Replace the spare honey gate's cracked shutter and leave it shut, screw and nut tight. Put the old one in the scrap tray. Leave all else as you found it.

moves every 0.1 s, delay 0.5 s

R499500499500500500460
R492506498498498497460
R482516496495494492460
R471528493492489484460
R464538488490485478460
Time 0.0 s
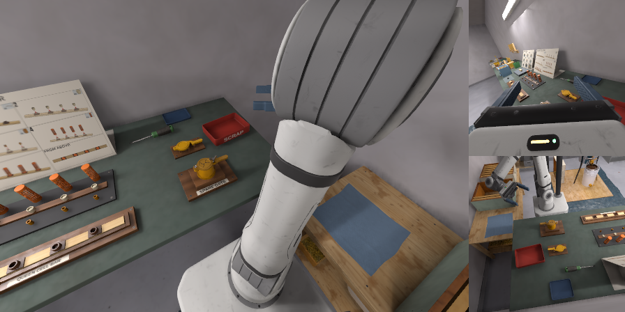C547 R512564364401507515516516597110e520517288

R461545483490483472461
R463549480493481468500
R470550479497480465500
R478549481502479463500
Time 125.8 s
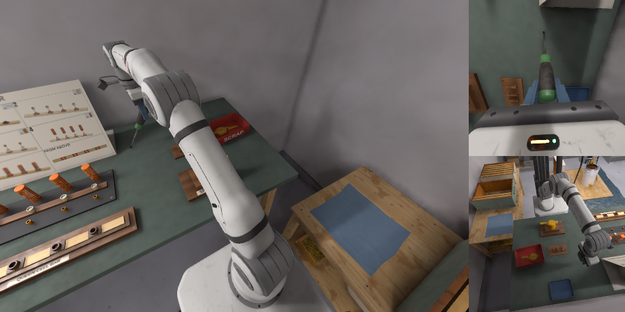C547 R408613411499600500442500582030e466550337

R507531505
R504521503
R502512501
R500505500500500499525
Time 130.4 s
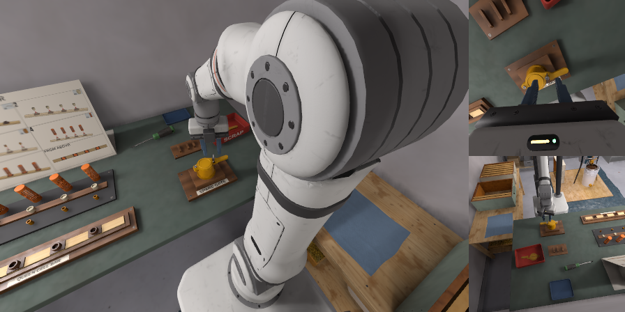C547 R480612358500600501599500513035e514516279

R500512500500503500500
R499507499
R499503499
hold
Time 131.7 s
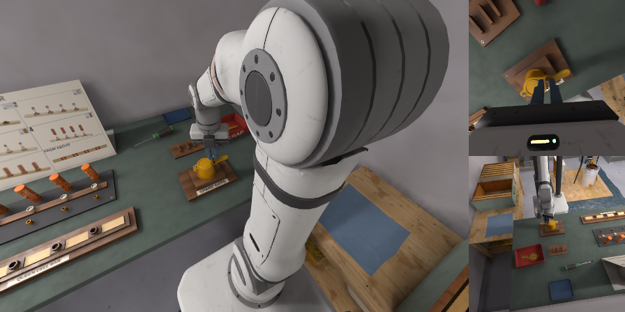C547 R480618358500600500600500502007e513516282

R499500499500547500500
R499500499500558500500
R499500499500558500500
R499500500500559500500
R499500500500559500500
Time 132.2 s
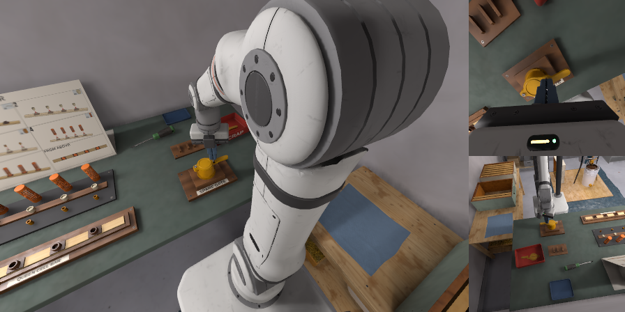C547 R480618358500600500600500502002e513516282

R499500500500559500500
R498500500500559500500
R498500500500559500500
R498500501500559500500
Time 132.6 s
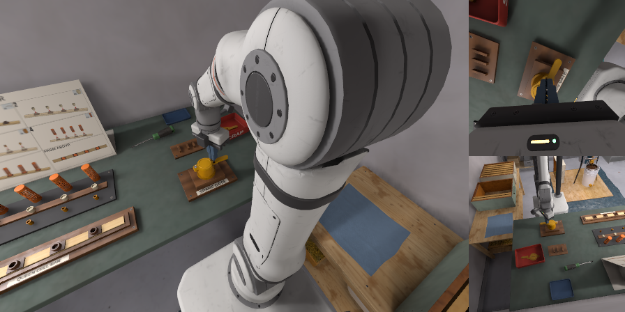C547 R480618358500600500576500435002e513516282

R498500501500559500500
R498500501500559500500
R499500501500558499500
R499500501500558499500
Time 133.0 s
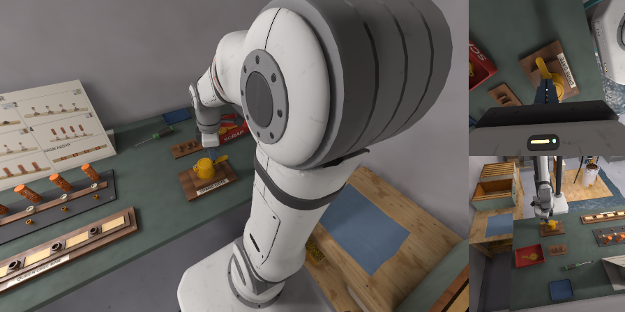C547 R480618358500600500502500400002e513516282

R499500501500559500500
R499500502500559500500
R499500502500559499500
R500500502500559499500
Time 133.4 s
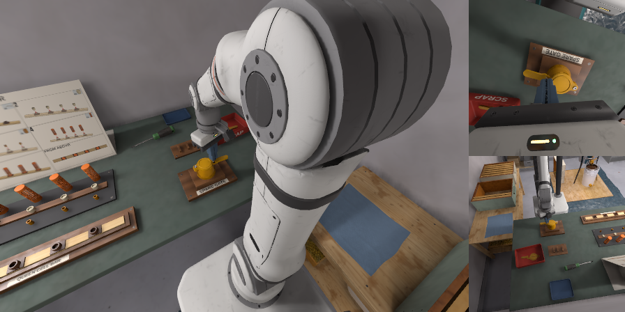C547 R480618358500600500426500432002e513516282

R500500502500559500500
R500500502501557500500
R500500501501547500500
R500500501501536499500
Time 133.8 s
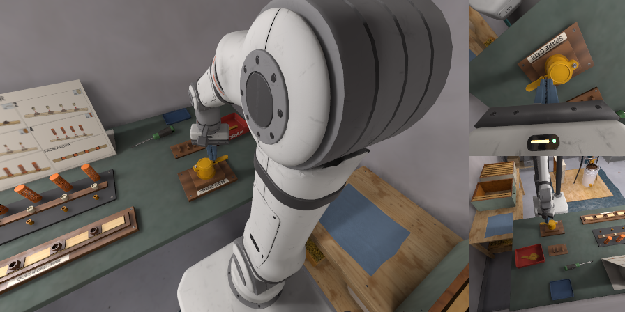C547 R480618358500600500400500509002e513516282

R500500501500530499500
R500500501500527499500
R500500501501520499500
R501500501501512499500
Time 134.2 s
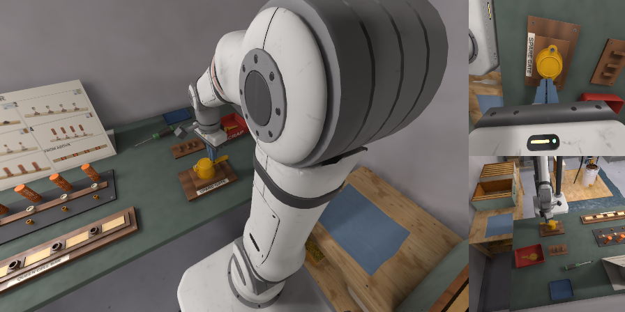C547 R480618358500600500440500580002e513516282

R501500501500507499500
R501500501500504499500
R501500501500503499500
R501500501501503499500
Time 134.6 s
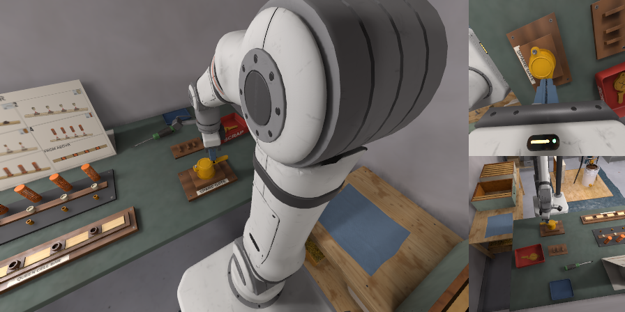C547 R480618358500600500481500598002e513516282

R501500501501503499500
R501500501500503499500
hold
hold
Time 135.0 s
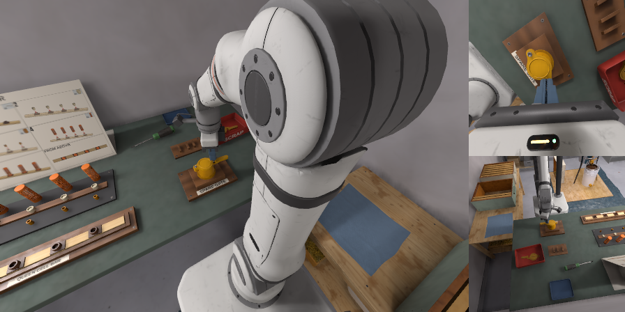C547 R480618358500600500493500600002e513516282

R500500500500500500500
hold
hold
hold
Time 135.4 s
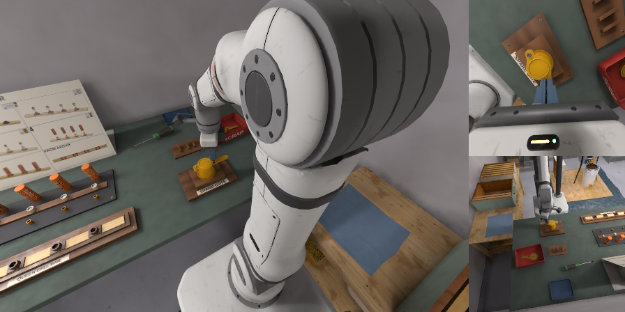C547 R480618358500600500496500600002e513516282

R499500500
hold
hold
hold
R499500500500500500528
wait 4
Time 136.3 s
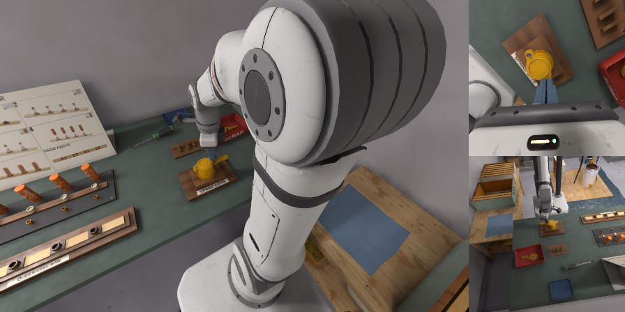C547 R480618358500600499496501600002e512516282

hold
hold
R500492500501501500500
R500480501502501500540
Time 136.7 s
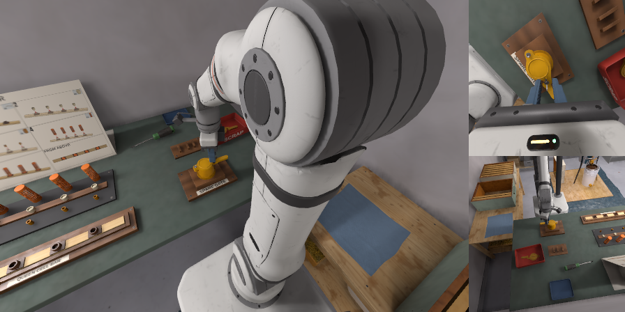C547 R480618358500600499496501600027e512516282

R497472506506500502540
R493472514512500505540
R490474521517500507540
R489475523520500508532
R488475524521500509500
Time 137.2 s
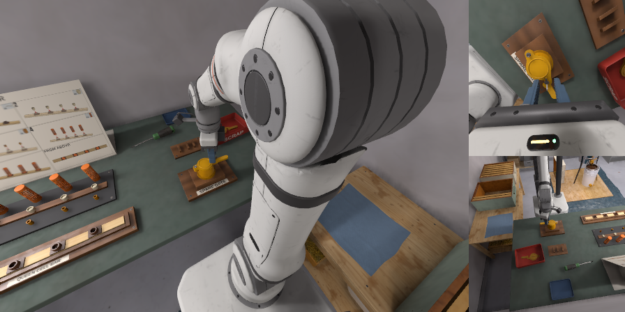C547 R480617358500600500497500600030e513516281

R488474525522500510500
R488473525522500510500
R488473524522500509500
R488473524521500509500
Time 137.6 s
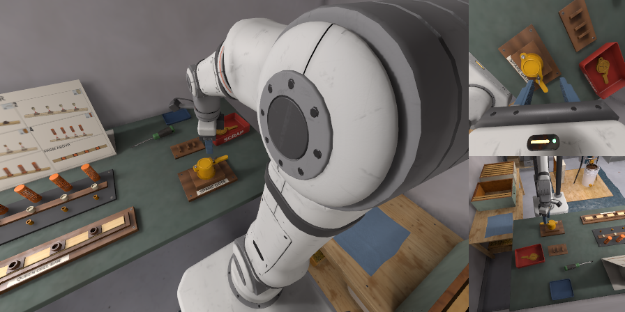C547 R478605364494599515498485599057e516516274

R488472524521500509500
R491479518516500507500
R495490508
R498498501502500501500
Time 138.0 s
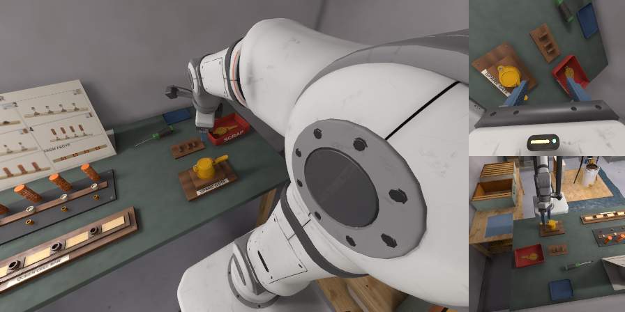C547 R473593375479586547502452588080e520517264

R499500499501500500500
hold
hold
hold
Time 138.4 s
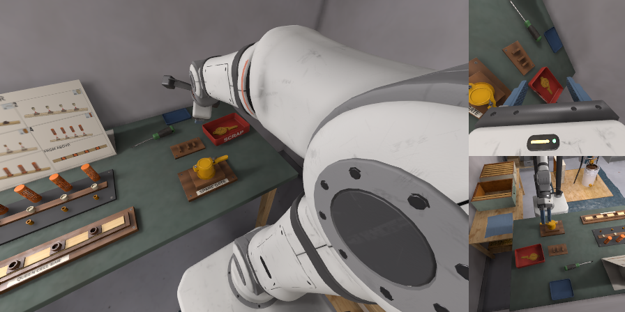C547 R469583384471569567509433573080e521518262

hold
hold
hold
hold
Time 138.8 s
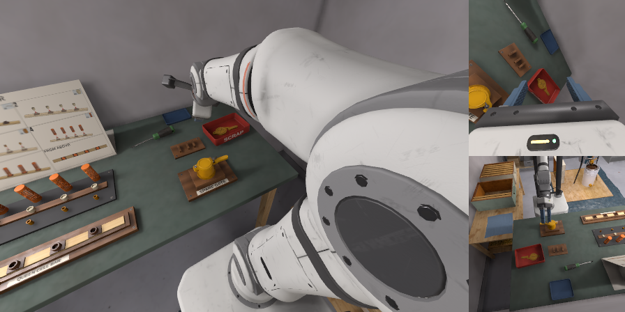C547 R469583384471568567509432573080e521518261

hold
hold
hold
hold
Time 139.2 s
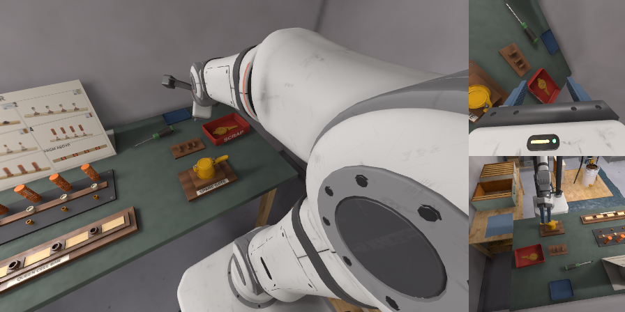C547 R469583384471568567509432573080e521518261

hold
hold
hold
hold
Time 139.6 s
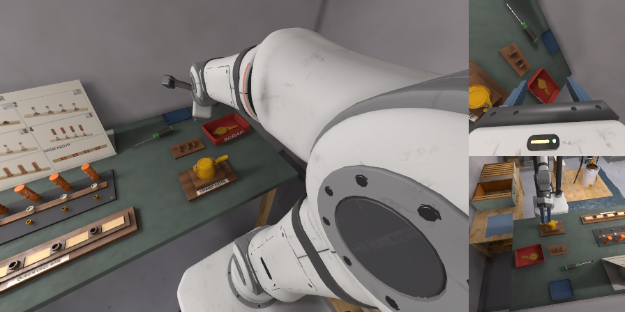C547 R469583384471568567509432573080e521518261

done
